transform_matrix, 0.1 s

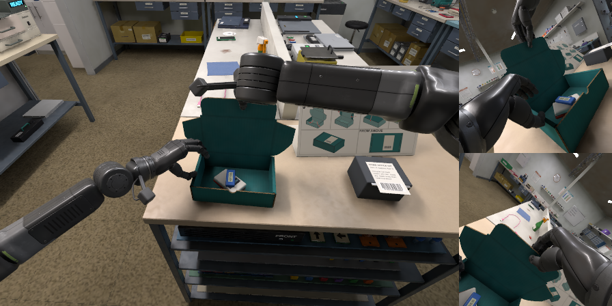R 591 -3 253, 38 -3 -92, 92 11 38, 0, tips 16 41 124, 23 54 125, 4 52 125, -13 50 122, -28 52 109. L 519 115 96, 38 -55 -75, -61 46 -65, 44, tips 16 -19 121, 21 -78 125, 4 -78 125, -12 -79 122, -27 -81 109. Base. Head 3 42. Camera 82 5 551, 73 4 -68, 5 -100 0
right matrix: -0.089 0.919 0.383 0.591 0.994 0.107 -0.026 -0.003 -0.064 0.379 -0.923 0.253; gripper: 0.000; thumb: 0.016 0.041 0.124; index: 0.023 0.054 0.125; middle: 0.004 0.052 0.125; ring: -0.013 0.050 0.122; little: -0.028 0.052 0.109
left matrix: -0.696 -0.611 0.378 0.519 -0.700 0.458 -0.548 0.115 0.162 -0.646 -0.746 0.096; gripper: 0.044; thumb: 0.016 -0.019 0.121; index: 0.021 -0.078 0.125; middle: 0.004 -0.078 0.125; ring: -0.012 -0.079 0.122; little: -0.027 -0.081 0.109
base: 0.000 0.000 0.000
head: 0.053 0.732

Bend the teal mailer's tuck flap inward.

right matrix: -0.085 0.895 0.438 0.582 0.994 0.106 -0.023 -0.002 -0.067 0.434 -0.899 0.252; thumb: 0.019 0.068 0.110; index: 0.020 0.040 0.118; middle: 0.005 0.044 0.121; ring: -0.012 0.045 0.120; little: -0.028 0.050 0.109
left matrix: -0.697 -0.612 0.374 0.518 -0.699 0.462 -0.545 0.115 0.161 -0.642 -0.750 0.088; gripper: 0.059; thumb: 0.012 -0.004 0.121; middle: 0.004 -0.079 0.125; little: -0.027 -0.080 0.109
